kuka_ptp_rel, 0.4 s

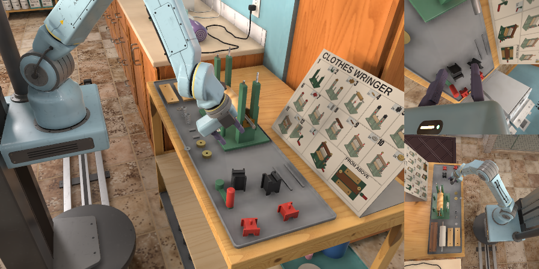R joints 28 37 -20 114 83 37 -34, 509 -328 147, 58 -6 -81, 80 -16 58, 47. Torso joints 521. Base. Camera 176 -967 644, 28 76 -58, 94 -34 1

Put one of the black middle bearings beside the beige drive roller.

PTP_REL {A1 4.25, A2 7.61, A3 -0.37, A4 -8.69, A5 -0.70, A6 7.34, A7 28.19}
